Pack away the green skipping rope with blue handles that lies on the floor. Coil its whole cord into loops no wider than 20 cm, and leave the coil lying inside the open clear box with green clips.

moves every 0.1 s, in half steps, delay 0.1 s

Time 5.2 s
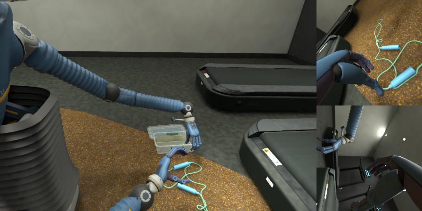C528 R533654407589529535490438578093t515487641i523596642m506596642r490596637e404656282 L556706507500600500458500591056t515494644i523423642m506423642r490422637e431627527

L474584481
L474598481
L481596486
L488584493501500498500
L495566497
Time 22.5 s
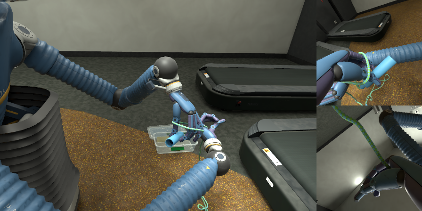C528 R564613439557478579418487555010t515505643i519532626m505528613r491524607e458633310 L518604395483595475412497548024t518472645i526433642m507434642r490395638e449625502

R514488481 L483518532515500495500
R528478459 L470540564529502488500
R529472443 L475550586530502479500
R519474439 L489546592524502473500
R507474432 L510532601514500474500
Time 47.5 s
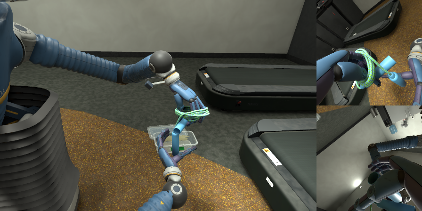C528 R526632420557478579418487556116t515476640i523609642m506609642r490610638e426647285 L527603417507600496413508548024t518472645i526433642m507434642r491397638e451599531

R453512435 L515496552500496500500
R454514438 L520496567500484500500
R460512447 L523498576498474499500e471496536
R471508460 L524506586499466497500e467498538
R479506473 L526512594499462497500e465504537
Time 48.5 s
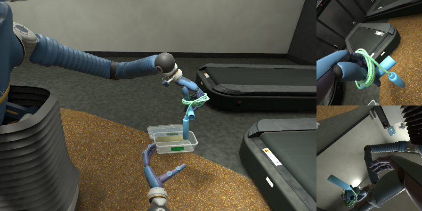C528 R514636402557478579418488555116t515473639i523611642m506611642r490612638e410646269 L538612458510600499400510501024t518472645i526433642m507434642r491397638e435600548

L516552583502458497500e469522511
L516554583502460497500e471522508
L516552581502460497500e475520506
L516554581501460498500e479522503
L517552582501460498500e484520499
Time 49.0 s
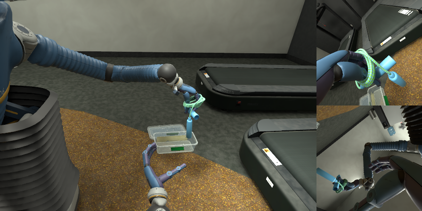C528 R514637402557478579418488555116t515473639i523611642m506611642r490612638e410646269 L542626480511599503407511465024t518472645i526433642m507434642r491397638e427605552

L516552583501460498500e486520496
L517552582504460498500e490520494
L517554582504460498500e492520490
L517552582504460498500e497520486
L517550582502460497500e500518486
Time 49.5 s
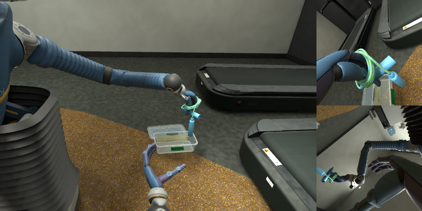C528 R514637402557478579418488555116t515473639i523611642m506611642r490612638e410646269 L547641502510599508426513434024t518472645i526433642m507434642r491397638e423610552

L516554581503460499500e504520482
L517554582503460499500e508520479
L518552580504460498500e513518475
L518552580504460498500e517516473
L518550580503460499500e521514471
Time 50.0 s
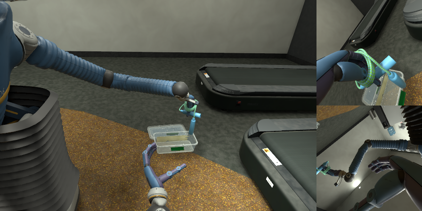C528 R514636402557478579418488555116t515473639i523611642m506611642r490612638e410646269 L552656524507599513454515413024t518472645i526433642m507434642r491397638e423614548

L516548576503462499500e525514468
L516544569503466499500e526510469
L514536561503470499500
R498496499 L511528550503476499500
L509522539503480499500
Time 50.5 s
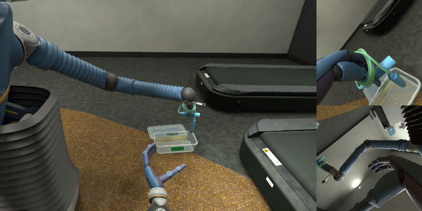C528 R514637402557478579418488555116t515473639i523611642m506611642r490612638e410646269 L556669542503599515483516403024t518472645i526433642m507434642r491397638e428616542

L508516529503484499500
L505510522503490499500
L502504515501494498500
hold
hold
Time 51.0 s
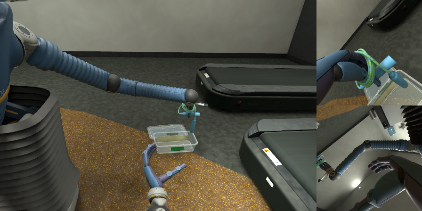C528 R514637402557478579418488555116t515473639i523611642m506611642r490612638e410646269 L557673549501599516494516402024t518472645i526433642m507434642r491397638e432616538

hold
hold
hold
L501496498
hold
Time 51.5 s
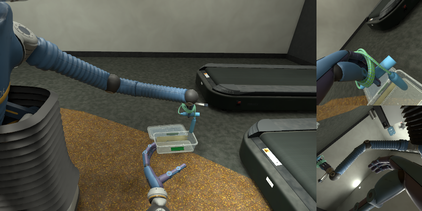C528 R514637402557478579418488555116t515473639i523611642m506611642r490612638e410646269 L557673549501599517493517402024t518472645i526433642m507434642r491397638e432617538

L501496498
hold
hold
hold
hold
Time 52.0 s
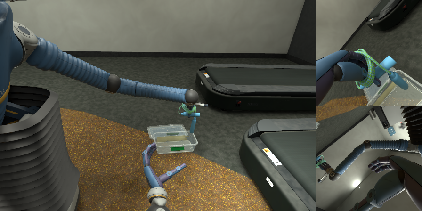C528 R514637402557478579418488555116t515473639i523611642m506611642r490612638e410646269 L557673549501599517493517402024t518472645i526433642m507434642r491397638e432617537

hold
hold
hold
hold
hold
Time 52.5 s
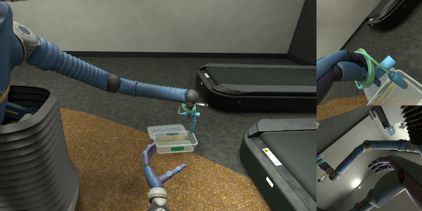C528 R514637402557478579418488555116t515473639i523611642m506611642r490612638e410646269 L557673549501599517493517402024t518472645i526433642m507434642r491397638e432617537

hold
hold
hold
hold
hold
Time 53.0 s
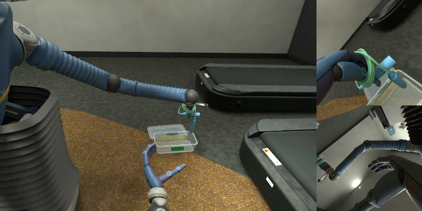C528 R514637402557478579418488555116t515473639i523611642m506611642r490612638e410646269 L557673549501599517493517402024t518472645i526433642m507434642r491397638e432617537

hold
hold
hold
hold
hold
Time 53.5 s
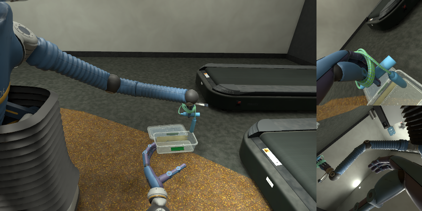C528 R514637402557478579418488555116t515473639i523611642m506611642r490612638e410646269 L557673549501599517493517402024t518472645i526433642m507434642r491397638e432617537

hold
hold
hold
hold
hold
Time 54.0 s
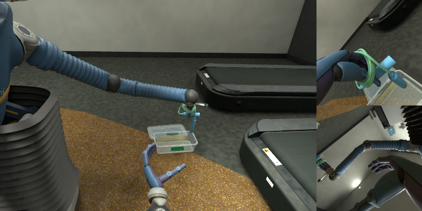C528 R514637402557478579418488555116t515473639i523611642m506611642r490612638e410646269 L557673549501599517493517402024t518472645i526433642m507434642r491397638e432617537

hold
hold
hold
hold
hold
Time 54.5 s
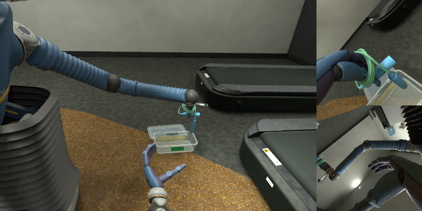C528 R514637402557478579418488555116t515473639i523611642m506611642r490612638e410646269 L557673549501599517493517402024t518472645i526433642m507434642r491397638e432617537

hold
hold
hold
hold
hold
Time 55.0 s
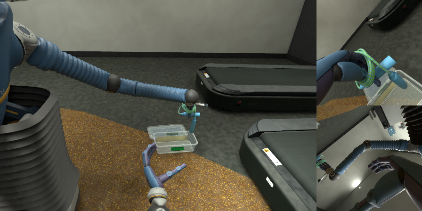C528 R514637402557478579418488555116t515473639i523611642m506611642r490612638e410646269 L557673549501599517493517402024t518472645i526433642m507434642r491397638e432617537

hold
hold
hold
L500510500t498496499i496504499m499503499r498501499
L499528502t499480498i496512497m499507498r498504499
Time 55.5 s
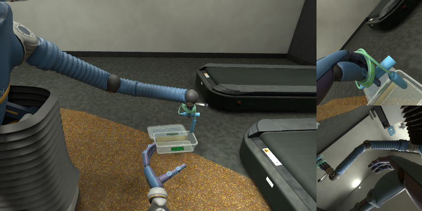C528 R514636402557478579418488555116t515473639i523611642m506611642r490612638e410646269 L557673549501599517493517402024t517472645i526433642m507434642r491397638e432617537

L497552501t501463494i496520493m499511496r499507499
L498564503t503458493i497523492m500513495r500508500e506516475
L498572503503500499500t503458492m500514495r500509500e510516473
L500570504i496524492r499509500
L499572502r499510500
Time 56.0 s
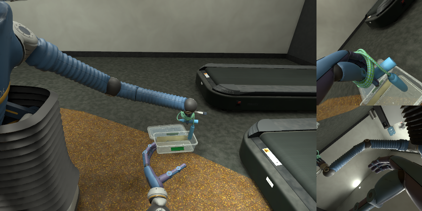C528 R514636402557478579418488555116t515473639i523611642m506611642r490612638e410646269 L557690549501598517493517402023t512470645i524433642m506431643r490410638e433620533

L498570503t506460492m500517494r499510500
L493568500i497525491r500511500
L481568500r500511500
L462552497r500511500e478522498
L442534494t506459492r500511500e456522522
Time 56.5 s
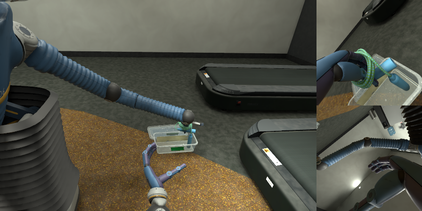C528 R514637402557478579418487555116t515473639i523611642m506611642r490612638e410646269 L555709550501598517493517402022t511469645i525433643m507431644r490427638e434625526

L429518493r500506498
L426516489r500507498
L428522490
L433532491
L436540493
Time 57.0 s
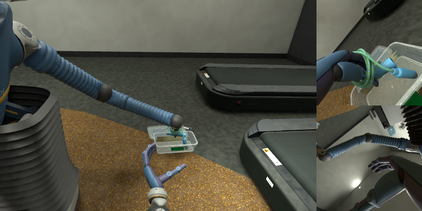C528 R514636402557478579418488555116t515473639i523611642m506611642r490612638e410646269 L537716548502598518493518402022t512469645i524433643m507431644r490430638e418631534

L444548496e465516507
L460558503
L475562510
L486560508
L496552502500502500500
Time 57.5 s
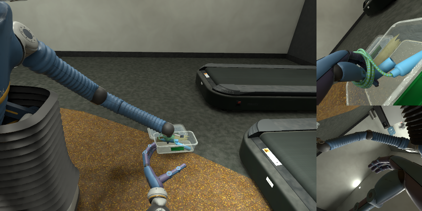C528 R514637402557478579418488555116t515473639i523611642m506611642r490612638e410646269 L526731548501598518493518402022t512469645i524433643m507431644r490430638e410636535

L502538501
L499528502
L500520500
L498514499
L499506502
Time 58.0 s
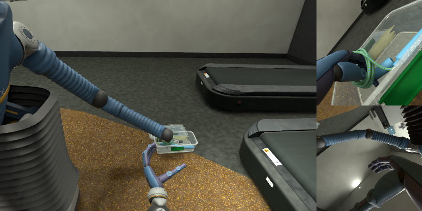C528 R514637402557478579418488555116t515473639i523611642m506611642r490612638e410646269 L526741548501598518493518402022t512470645i524433643m507431644r489430638e412639530

hold
hold
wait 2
Lt506464493i496522492m499515494
Lt504484498i497513495m499510496r500504499
Lt503507500i499503499m500503498r500502500
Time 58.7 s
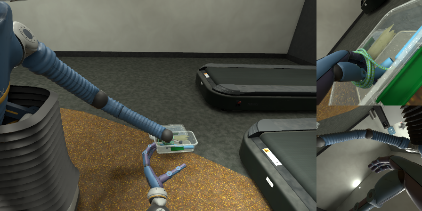C528 R514637402557478579418488555116t515473639i523611642m506611642r490612638e410646269 L526742548501598518493518402022t512470645i524433643m506431644r489430638e412639529

Lt502514500i499499500m500500499r500501500
Lt502514499i500498500m500499499r500499500
Lt501512499
Lt501509499i500498500m500498500
Lt500508499i500498500r500498500
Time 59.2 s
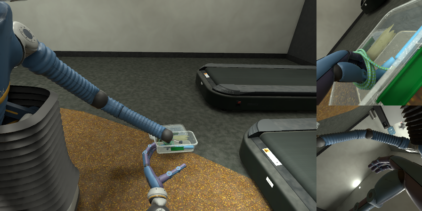C528 R514637402557478579418488555116t515473639i523611642m506611642r490612638e410646269 L526742548501598518493518402035t515483644i523433642m506433642r490432637e412639529

L500490500
L501482498m500497500
L500474500i500498500e502492508
L500468500r499498501e501490513
L499466502r499497501
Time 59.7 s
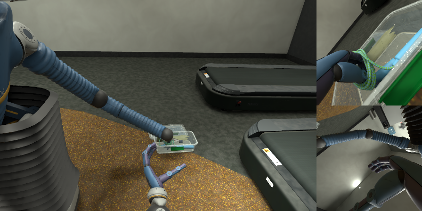C528 R514637402557478579418488555116t515473639i523611642m506611642r490612638e410646269 L526740548501598518492518402038t515486644i523433642m506432642r490432637e412639531

L499470497
L500478500
L500486500m500498501
Li501498500
Lt500505499
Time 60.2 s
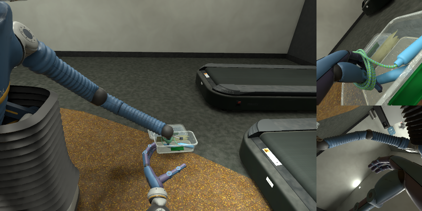C528 R514636402557478579418488555116t515473639i523611642m506611642r490612638e410646269 L526734548501598518493518402038t515486644i523432642m506432642r490431638e410637534

hold
hold
Lt500504499m501500500r499500500
L500494500t500497500i500503500m500504500r500504500
Lt500493500i500507500m500508500r500508500
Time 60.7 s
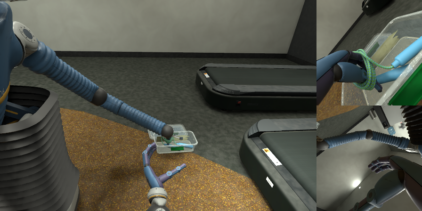C528 R514637402557478579418488555116t515473639i523611642m506611642r490612638e410646269 L526734548501598517493518402038t515485644i523432642m506432642r489431638e410637534

Lt500490500i500510500m500510500r500511500
Lt500495500i500510500m500505500r500506500
Lt500495500i500505500m500504500r500505500
Lt500497500i499501499r500504500
Lt501482499i498507497m500506498r500506500
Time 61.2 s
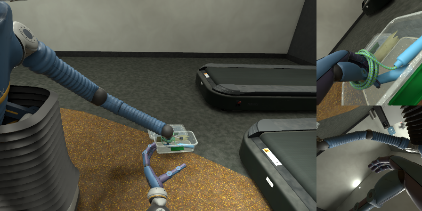C528 R514637402557478579418488555116t515473639i523611642m506611642r490612638e410646269 L526734548501598517493518402016t515475644i523444642m506443642r490442638e410637534

Lt502470497i498513495m500508496r500505500
L500494500t500503500i501500501m500499500r500501500
L500490500r500497500
L500488500m500496502
hold
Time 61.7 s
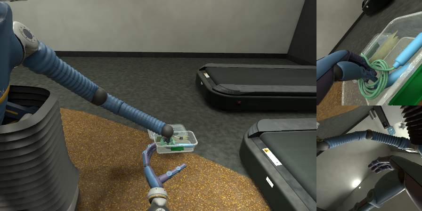C528 R514637402557478579418488555116t515473639i523611642m506611642r490612638e410646269 L526733548501598518493518402006t515467644i523447641m506446641r489446638e410637534

hold
hold
L498492499
L498488499
L500482500
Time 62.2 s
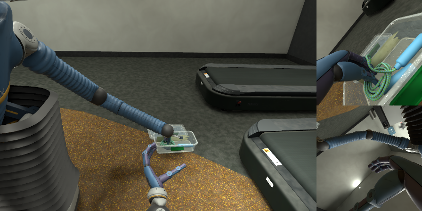C528 R514637402557478579418488555116t515473639i523611642m506611642r490612638e410646269 L526733548501598517493518402012t515472644i523445642m506445642r489444638e410637535

L500478500
L500472500
L498470499
L500466500
L500460500
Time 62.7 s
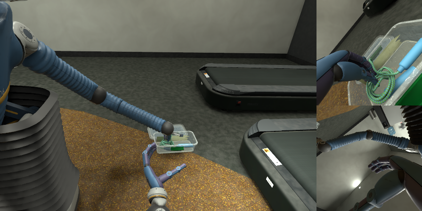C528 R514636402557478579418488555116t515473639i523611642m506611642r490612638e410646269 L526727548501598518493518402012t515472644i523445642m506445642r490444638e409636537

L500454500
L497446498e496486518
L487430490e489482529
L482414484e483480532
L479420477e482486524
